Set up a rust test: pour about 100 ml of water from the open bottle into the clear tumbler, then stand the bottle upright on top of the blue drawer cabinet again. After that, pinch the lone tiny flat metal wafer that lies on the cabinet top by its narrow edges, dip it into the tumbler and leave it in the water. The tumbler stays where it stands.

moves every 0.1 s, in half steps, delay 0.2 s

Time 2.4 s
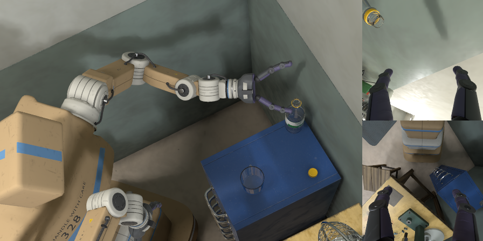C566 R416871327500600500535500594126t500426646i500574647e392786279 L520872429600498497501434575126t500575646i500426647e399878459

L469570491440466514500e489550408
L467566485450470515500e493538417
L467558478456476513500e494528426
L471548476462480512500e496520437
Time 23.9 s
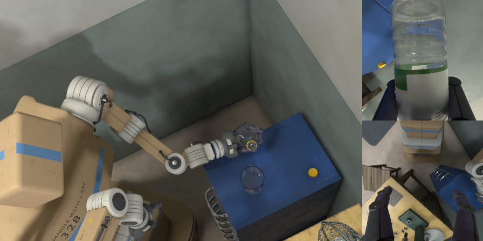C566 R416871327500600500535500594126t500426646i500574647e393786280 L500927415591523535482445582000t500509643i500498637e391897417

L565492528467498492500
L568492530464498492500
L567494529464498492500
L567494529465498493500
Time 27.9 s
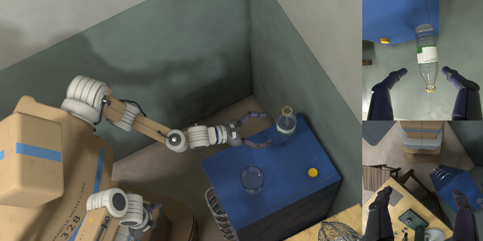C566 R416871327500600500535500594126t500426646i500574647e393786280 L502923416594532516487491599072t500549646i500460647e386896427

L484466463520532513500t500492500i500512500
L482464464520532513500t500489500i500512500
L482464464520532513500t500488500i500507500
L484464463519532512500t500488500i500505500
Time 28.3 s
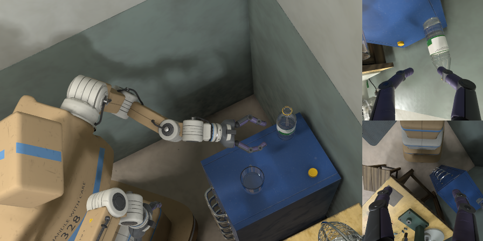C566 R416871327500600500535500594126t500426646i500574647e393786279 L499917408592539500510477597048t500539646i500475647e385893437

L484466463517530513500t500487500i500504500
L484466463518532514500t500497499i500504499
L483464461518532514500t500491497i500516495
L483464461518532514500t500497499i500502499e554474525
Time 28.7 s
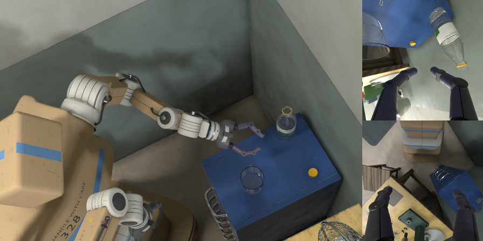C566 R416871327500600500535500594126t500426646i500574647e393786279 L495911400586549486534466588025t500523647i500482647e389889446

L486466462517532513500t500489497i500512495
L484468463518532514500t500500501i500494502
L486470466520532516500t500496499i500506498
L489476474520532516500t500502502i500491503
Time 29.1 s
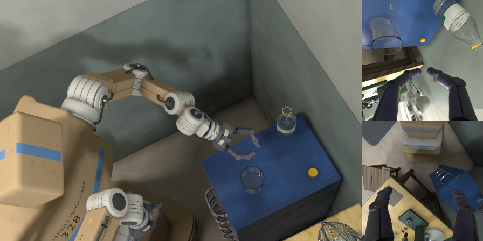C566 R416871327500600500535500594126t500426646i500574647e393786279 L492904391577559475555459572007t500515644i500492643e399883452

L491482482520532516500e593436501
L494490490520530516500e580426511
L497496499521530518500e567428512
L500502507520532516500i500499501e550432511
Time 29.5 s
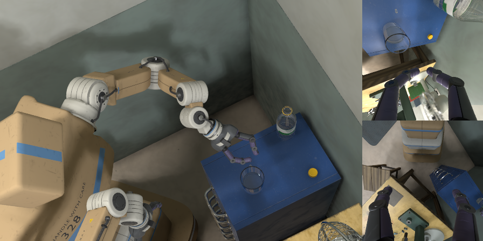C566 R416871327500600500535500594126t500426646i500574647e392786279 L489900386565569468573455552016t500517646i500485646e417874451

L502506511520532516500e538440512
L502510515518530514500e532448506
L503512517518530514500e529454501
L504512518518532514500e529458494
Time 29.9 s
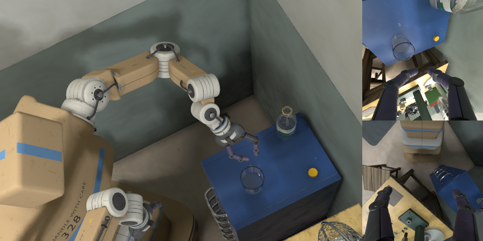C566 R416871327500600500535500594126t500426646i500574647e392786279 L489902388549581467587458527018t500517646i500483647e428860454

L504512518518532514500e530460488
L504514518518530514500e532462483
L504514518520530513500e533464474
L503514517519530512500e531466474
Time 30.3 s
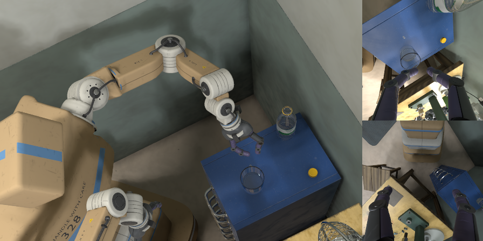C566 R416872327500600500535500594126t500426646i500574647e392786279 L490906392532589469594466501018t500517646i500483647e434851454

L503514517519530512500e534464467
L503514517520530513500e534468460
L505514516520530513500e534468453
L504514514519530512500e534468448
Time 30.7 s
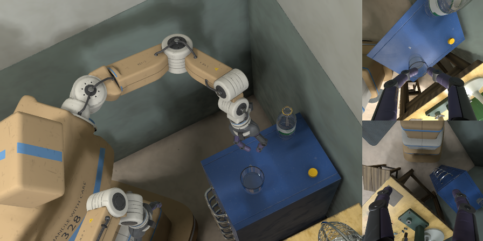C566 R416871327500600500535500594126t500426646i500574647e392786279 L491911396517596476594477475018t500517646i500483647e440843449

L503516517519530512500e532468445
L502520515520530513500e529480433
L502528511519526512500e525486430
L497546502514520508500e517500440
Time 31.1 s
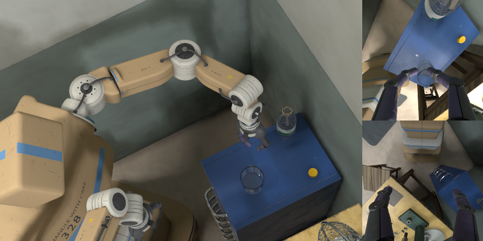C566 R416872327500600500535500594126t500426646i500574647e392786279 L493915400504599487587491452018t500517646i500483647e447836440

L491560496509512504500e509514454
L487564491506506501500e504518465
L488556489
L487554487
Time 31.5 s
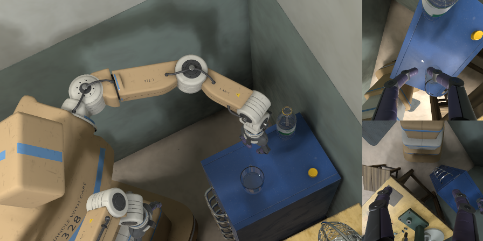C566 R416871327500600500535500594126t500426646i500574647e392786279 L492926401496600496581501441018t500517646i500483647e451836428

L487554487
L490556487
L490552487
L489542490
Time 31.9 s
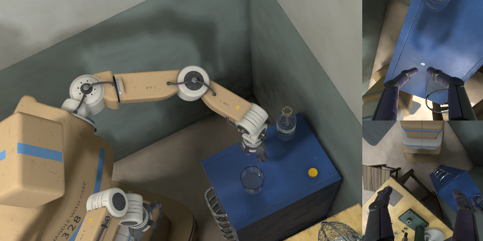C566 R416871327500600500535500594126t500426646i500574647e392786279 L490939398497600497581501441018t500517646i500483647e450842423

L491530494
hold
hold
hold
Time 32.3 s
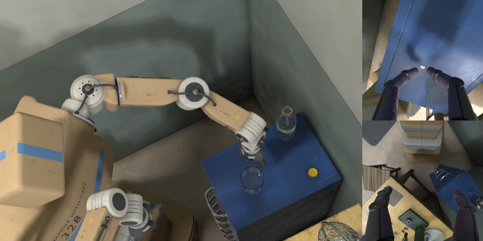C566 R416871327500600500535500594126t500426646i500574647e392786279 L489947397497600497581501441018t500517646i500483647e449848418

L496496500
hold
hold
hold
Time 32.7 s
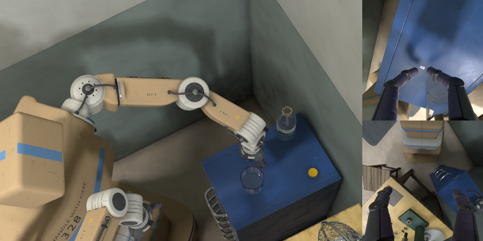C566 R416871327500600500535500594126t500426646i500574647e392786279 L489948397497600497581500441018t500517646i500483647e449848418

hold
L494494499
hold
hold
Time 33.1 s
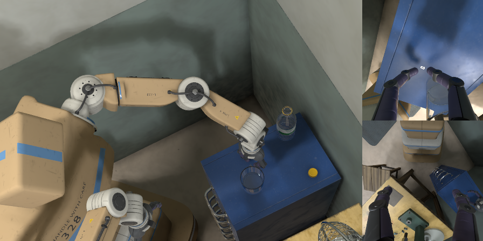C566 R416871327500600500535500594126t500426646i500574647e392786279 L489948397497600497581500441018t500517646i500483647e449848418

hold
L493504497500502500500
L491510494500504500500
L491516494
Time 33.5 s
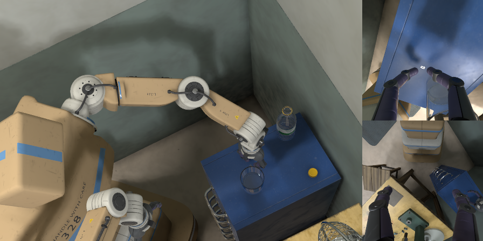C566 R416871327500600500535500594126t500426646i500574647e392786279 L489947397497600497581500441018t500517646i500483647e449848419

L492518495500502500500
L492516495
L495510496
L496506498t500501500
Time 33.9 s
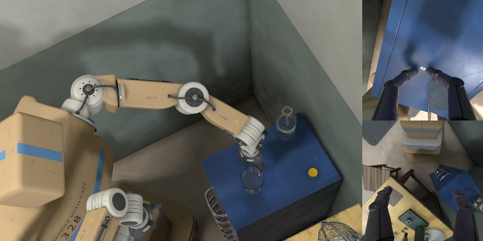C566 R416871327500600500535500594126t500426646i500574647e392786279 L488952395496600496579501439018t500517646i500483647e449851416

hold
Lt500502501
Lt500501501i500501500
Lt500497499i500507498
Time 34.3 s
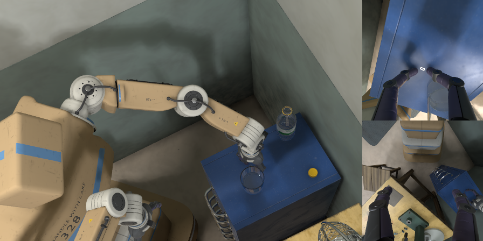C566 R416871327500600500535500594126t500426646i500574647e393786280 L488952395497600497579501439018t500516645i500482646e448851414

L496502500t500492497i500515495
L494498501t500487495i500522491
Lt500487495i500518492
Lt500490497i500512495
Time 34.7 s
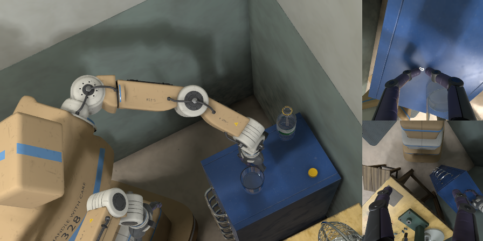C566 R416872327500600500535500594126t500426646i500574647e392786280 L488953395497600496579501439000t500509643i500495642e448852414

L494494499t500491497i500512495
Lt500502503i500495505
Lt500501503i500496504
Lt500500502i500498503
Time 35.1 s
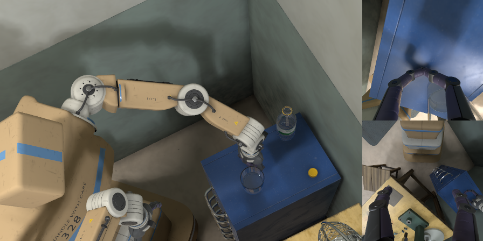C566 R416871327500600500535500594126t500426646i500574647e392786279 L488952395497600496579500439000t500507643i500495642e448851415

Lt500498501i500501502
Lt500497501i500503501
Lt500498499i500504498
Lt500491496i500514494
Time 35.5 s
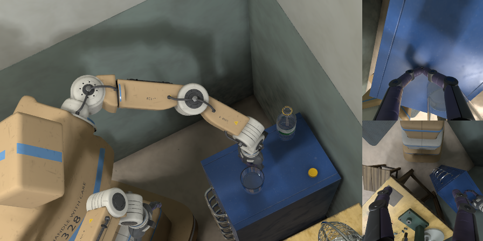C566 R416871327500600500535500594126t500426646i500574647e392786280 L488952395497600496579500439000t500507646i500492647e448851415

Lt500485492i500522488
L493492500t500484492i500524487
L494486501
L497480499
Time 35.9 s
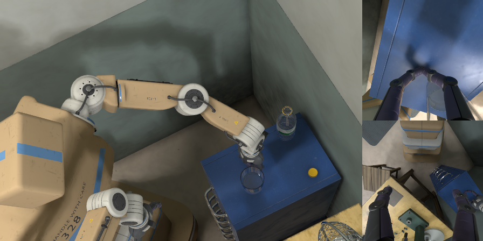C566 R416872327500600500535500594126t500426646i500574647e392786280 L488952395497600496579500439000t500506646i500494646e448851415

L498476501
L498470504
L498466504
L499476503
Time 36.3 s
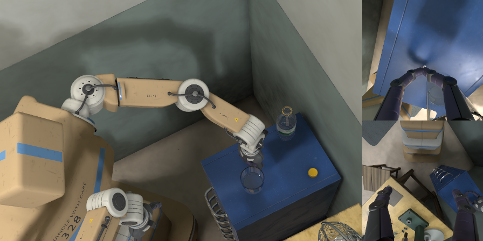C566 R416871327500600500535500594126t500426646i500574647e392786279 L488948396497600496579500439000t500505645i500495646e449849417

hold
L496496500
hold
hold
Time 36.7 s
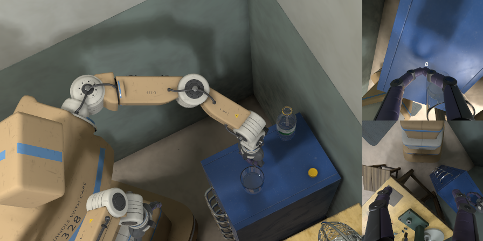C566 R416871327500600500535500594126t500426646i500574647e392786279 L489945396497600496579500439000t500505645i500495646e450847420

L498502497502498499500t500486492i500521488
L500510496502498496500t500492495i500513492
L500516493502496496500t500505499i500498498
L501518494503496498500t500513501i500487501
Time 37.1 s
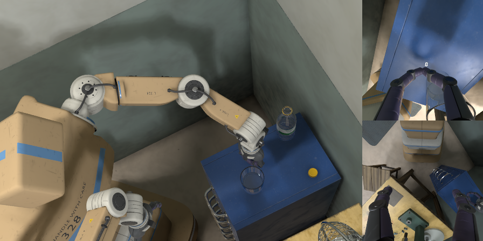C566 R416871327500600500535500594126t500426646i500574647e392786279 L489946396498600497580500440000t500506645i500495646e449847419

L501514494t500513501i500486502
L498510497i500489502
L496508500t500503500
L496506500i500499500
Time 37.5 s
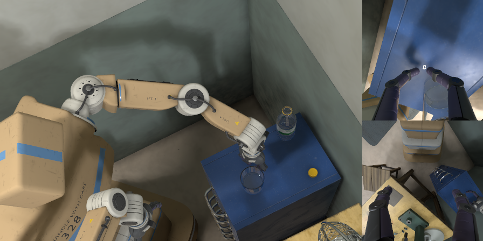C566 R416871327500600500535500594126t500426646i500574647e392786279 L490950395498600498581501441018t500518646i500484647e449850414

L496502500t500499500
L494500499i500501500
L492500503t500499500
L487498506
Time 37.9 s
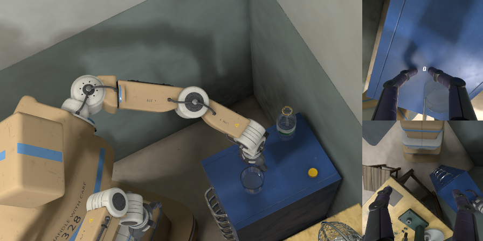C566 R416871327500600500535500594126t500426646i500574647e392786279 L490952395498600499581500441021t500519646i500482647e448851413

L481498512t500497499i500505498
L477498517500498500500t500493498i500510497
L477498517t500491497i500513495
L477496517t500502501i500496501
